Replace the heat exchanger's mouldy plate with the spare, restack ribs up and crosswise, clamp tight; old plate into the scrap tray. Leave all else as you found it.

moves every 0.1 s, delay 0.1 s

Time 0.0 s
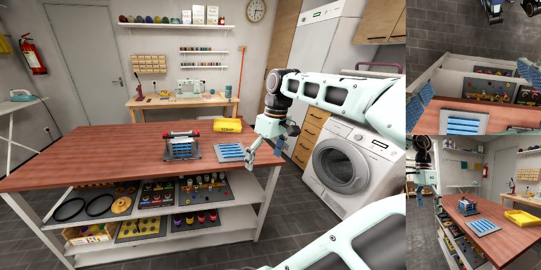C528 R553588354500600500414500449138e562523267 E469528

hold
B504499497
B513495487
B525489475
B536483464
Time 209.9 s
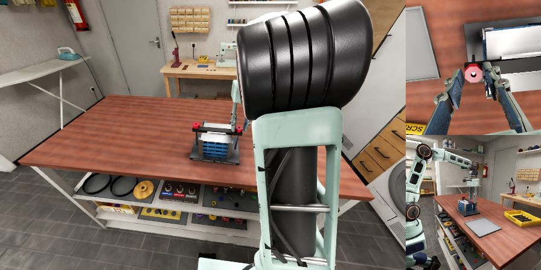C540 R536594369500600500401500488038e519512284 E506540

R500500500500445500500e506498498
R500500500500444500500
R499500500500445500500
R500500500500445500500
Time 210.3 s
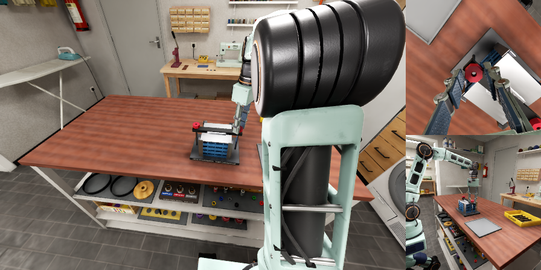C540 R535594369500600499443500418038e523511284 E506540

R500500499500445500500
R501500500500445500500
R500500500500444500500e504500499
R500500500501444500500
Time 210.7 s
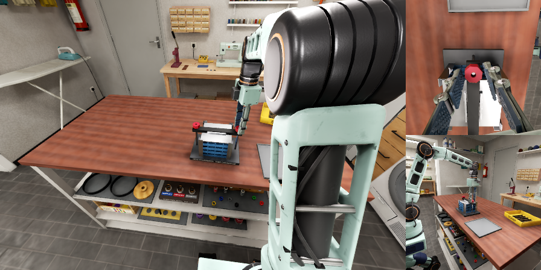C540 R536594369500600499523499403038e526511283 E506540

R499500500501445500500
R501499500500446500500
R500500500500449500481
R500500500500468500500
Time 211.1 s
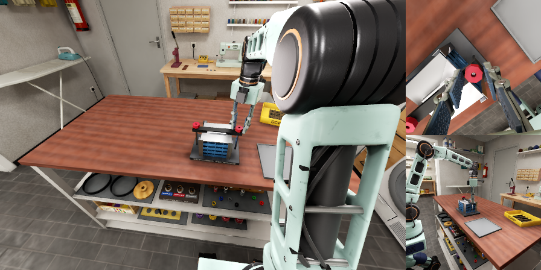C540 R535593369500600500588500452038e529510283 E506540

R500500500500488500500
hold
hold
hold
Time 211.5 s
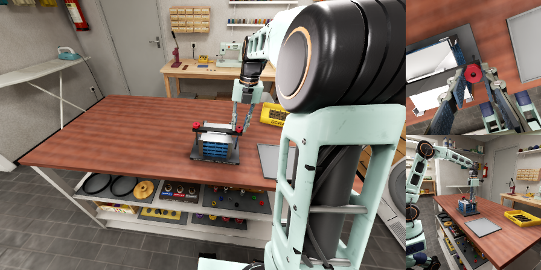C540 R536593369500600500598500479029e530510283 E506540

hold
hold
R500502500500506500500
R500504500500514500500
R500504500500525500500
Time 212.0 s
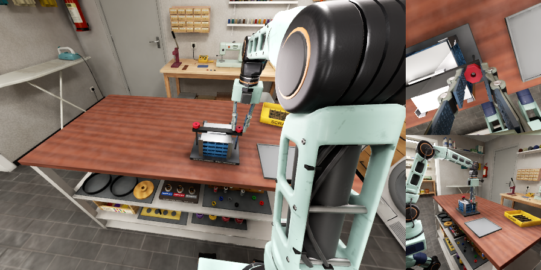C540 R536593369500600500596500473029e530510283 E506540

R500504500500534500500
R500504500500539500500
R500504500500540500500
R500504500500540500500
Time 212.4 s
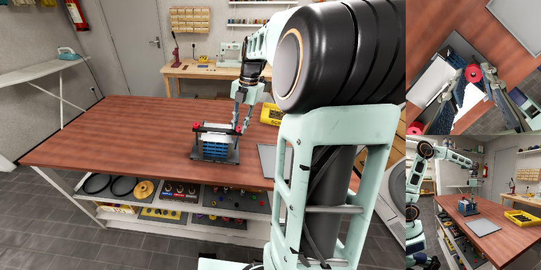C540 R536594369500600500571500430029e528510283 E506540

R500504500500540500500
R500504501500540500500e492501501
R500504501500540500500
R500504501500540500500
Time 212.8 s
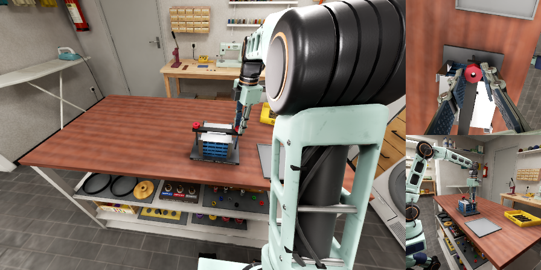C540 R536594369500600500513500401029e526511283 E506540

R500504501500541500500
R500504501500540500500
R500504501500539500500
R500504501500540500500
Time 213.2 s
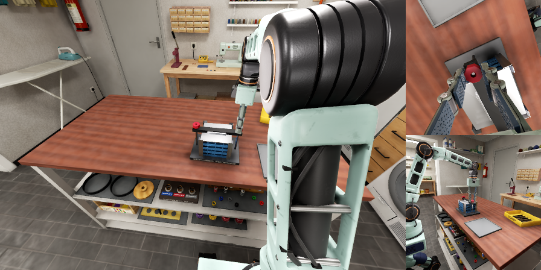C540 R536594369500600500462500407029e524511283 E506540

R500504501500541500500
R500504501500541500500e491502502
R500504501500540500500e491502502
R500501501500493500500e503499499
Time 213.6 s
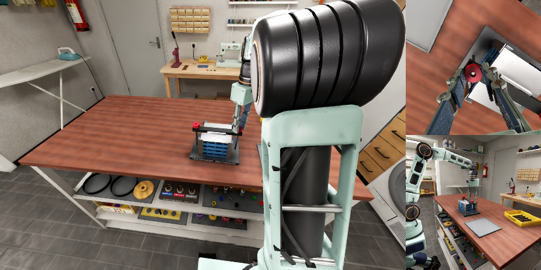C540 R535594369501600500418500443031e522512284 E506540

R501500500
hold
hold
hold
